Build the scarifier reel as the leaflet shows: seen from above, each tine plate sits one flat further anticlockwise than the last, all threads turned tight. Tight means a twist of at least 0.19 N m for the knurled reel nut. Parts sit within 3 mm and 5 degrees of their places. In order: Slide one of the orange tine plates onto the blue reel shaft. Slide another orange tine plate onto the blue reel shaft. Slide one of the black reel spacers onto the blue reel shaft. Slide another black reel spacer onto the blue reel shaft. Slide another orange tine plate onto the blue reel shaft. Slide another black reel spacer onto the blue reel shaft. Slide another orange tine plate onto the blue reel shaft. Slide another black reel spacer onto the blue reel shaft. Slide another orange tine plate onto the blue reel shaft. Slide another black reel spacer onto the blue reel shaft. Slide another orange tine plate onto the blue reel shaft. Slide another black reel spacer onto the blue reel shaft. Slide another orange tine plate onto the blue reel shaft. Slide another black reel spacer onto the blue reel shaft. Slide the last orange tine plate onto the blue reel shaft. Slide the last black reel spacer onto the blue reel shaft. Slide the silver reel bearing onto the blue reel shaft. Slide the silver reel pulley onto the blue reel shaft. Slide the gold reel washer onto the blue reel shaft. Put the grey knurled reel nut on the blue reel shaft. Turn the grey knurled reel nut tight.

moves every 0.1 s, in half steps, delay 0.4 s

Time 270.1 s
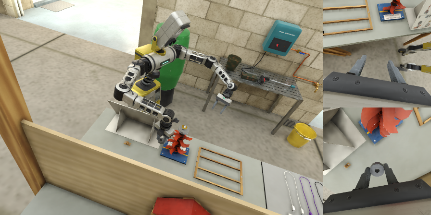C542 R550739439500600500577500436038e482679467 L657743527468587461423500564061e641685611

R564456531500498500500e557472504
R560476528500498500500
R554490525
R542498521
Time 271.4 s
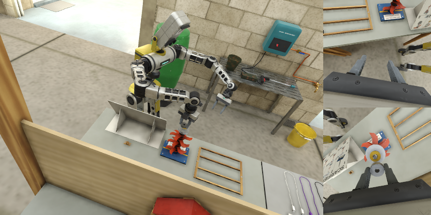C542 R580717454500600500580500440038e509669467 L657743527468587461423500564061e641685611

R514502519
R518504524
R516506521
R510508515
R504512507
R501512502
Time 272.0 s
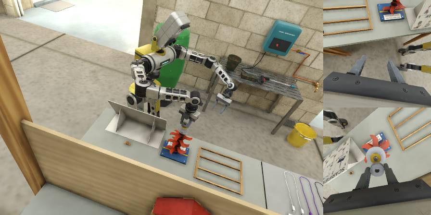C542 R581718456500600500580500440038e510669467 L657743527468587461423500564061e641685611

R500510500
R500508500
R500508500
hold
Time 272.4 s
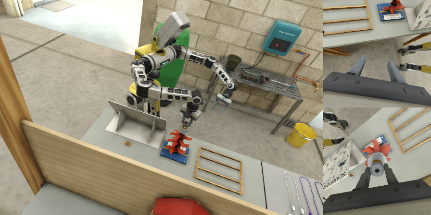C542 R584720459500600500580500440038e512669468 L657743527468587461423500564061e641685611

hold
R500500500500528500500
R500502500500558500500
R500502500500582500500
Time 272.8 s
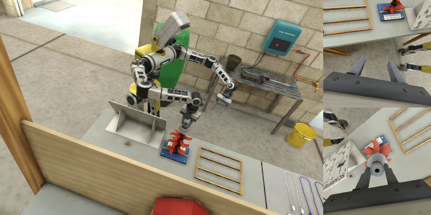C542 R584722459500600500580500441038e512670467 L657743527468587461423500564061e641685611

R500502500500596500500e497488502
R500502500500602500500
R500502500500604500500
R498502501500606500500
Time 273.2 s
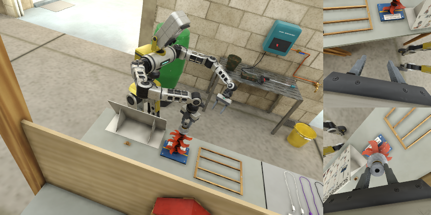C542 R584722459500600500566500425038e512670467 L657743527468587461423500564061e641685611

R498502501500606500500
R499502503500604500500
R499502503500604500500
R499502503500604500500
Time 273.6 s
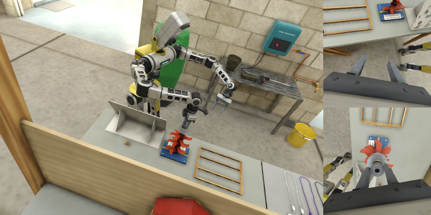C542 R584722459500600500496500400038e512668468 L657743527468587461423500564061e641685611

R499502503501604502500e499490503
R500502504501604502500
R501500502500604500500
R501500502500604500500
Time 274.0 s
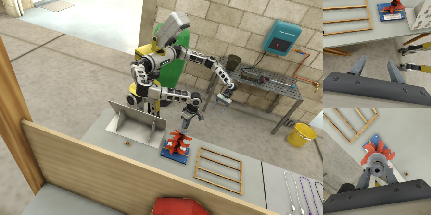C542 R584722459500600500425500434038e512668468 L657743527468587461423500564061e641685611

R501500502500606500500
R501500502500606500500
R501500502500604500500e502486503
R501500502500604500500
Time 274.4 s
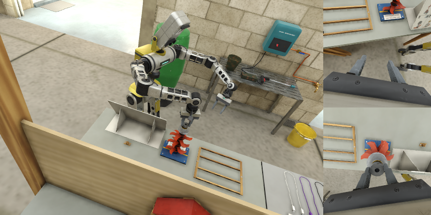C542 R583722459500600500400500507037e512666468 L657743527468587461423500564061e641685611

R501500502500598500500
R501500502500560500500
R501500502500520500500
hold
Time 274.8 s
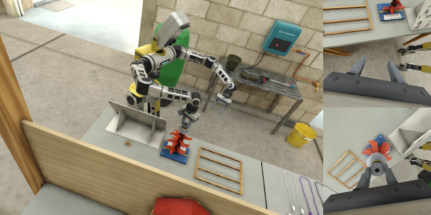C542 R583722459500600500436500576037e512665469 L657743527468587461423500564061e641685611

R501500502500500500500
R501502502500496500510
R501502502500482500500
R501502502500464500500
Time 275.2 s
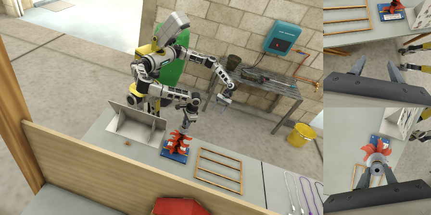C542 R583722459500600500477500597037e512664469 L657743527468587461423500564061e641685611

R502498499500434500500
R501498497500408500500
R499500498500396500500
R498500501500394500500
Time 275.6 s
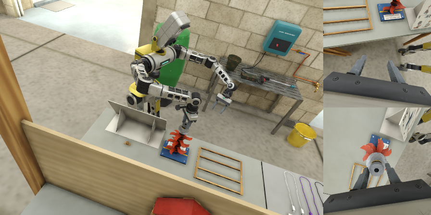C542 R584722460500600500469500595047e512664469 L657743527468587461423500563061e641685611

R500500500500396500500
R500500500500396500500e500500500
R500500500500396500500
R500500500500394500500
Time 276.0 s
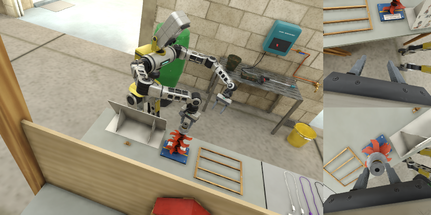C542 R584722459500600500415500553047e512666468 L657743527468587461423500564061e641685611

R500500500500394500500
R500500500500396500500
R500500500500396500500
R500500500500394500500
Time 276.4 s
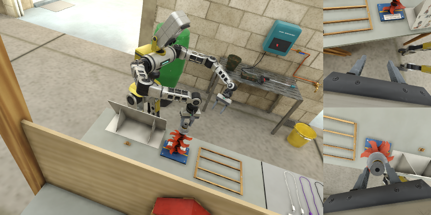C542 R584722459500600500403500476047e512666468 L657743527468587461423500564061e641685611

R500500500500394500500e496498500
R500500500500396500500
R502500499500396500500
R500500500500394500500
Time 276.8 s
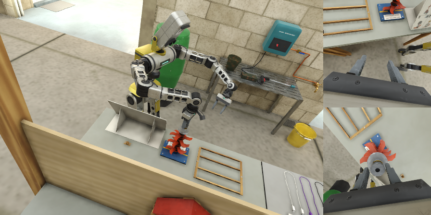C542 R584722459500600500450500413047e512668468 L657743527468587461423500564061e641685611

R500500500500394500500
R500500500500396500500
R500500500500396500500
R499500498500396500500
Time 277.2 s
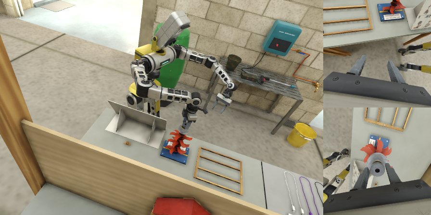C542 R584722459500600500527500404047e512669468 L657743527468587461423500564061e641685611

R499500498501394502500e498498501
R500500500501394502500
R503498501500396500500
R500500500500396500500
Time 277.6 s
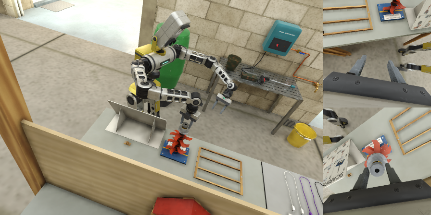C542 R584722459500600500588500453047e512671467 L657743527468587461423500564061e641685611

R500500500500394500500
R500500500500394500500
R500500500500396500500
R500500500500402500500e500498500
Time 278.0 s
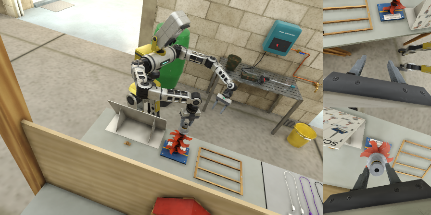C542 R584722459500600500595500530047e512671467 L657743527468587461423500564061e641685611

R500500500500440500500
R500500500500480500500
hold
R500500500500500500500
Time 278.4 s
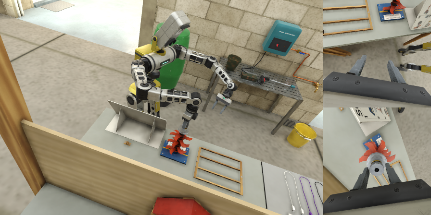C542 R584722459500600500545500589047e512672467 L657743527468587461423500564061e641685611

R500500500500502500460
R500500500500508500460
R500500500500518500460
R500500500500554500490
R500500500500590500490
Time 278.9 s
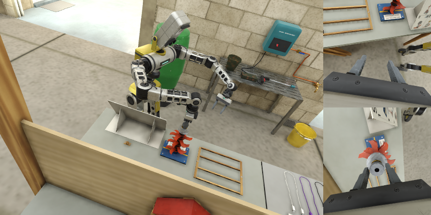C542 R584722459500600500528500596047e512672467 L657743527468587461423500563061e641685611

R500500500500604500490
R501500502500606500500
R501500502500606500500e501490502
R501500502500606500500
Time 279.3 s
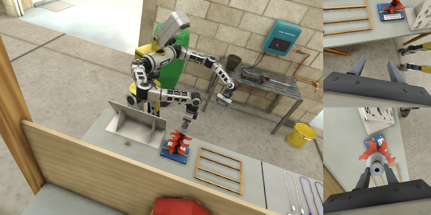C542 R584722459500600500547500588039e512672467 L657743527468587461423500564061e641685611

R501500502500606500500
R501500502500608500500
R501500502500608500500
R501500502500606500500
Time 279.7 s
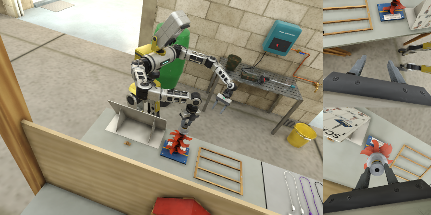C542 R583722459500600500596500527039e512671467 L657743527468587461423500564061e641685611

R501500502500606500500e501490502
R501500502500606500500
R503500501500608500500
R503500501500608500500
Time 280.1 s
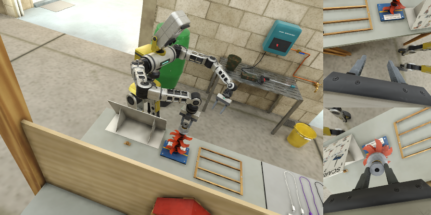C542 R583722459500600500586500448039e512671467 L657743527468587461423500564061e641685611

R503500501500606500500
R503500501500606500500
R503500501500608500500e499488503
R503500501500608500500
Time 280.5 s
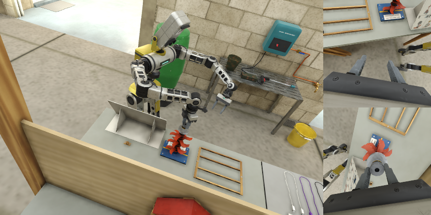C542 R583722459500600500521500402039e512669468 L657743527468587461423500564061e641685611

R503500501500606500500
R502500499500606500500
R502500499500608500500
R502500499500608500500
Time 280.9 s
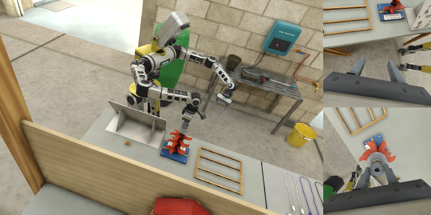C542 R583722459500600500444500417039e512668468 L657743527468587461423500564061e641685611

R502500499500606500500
R502500499500606500500
R502500499500608500500e502486503
R500500500500608500500
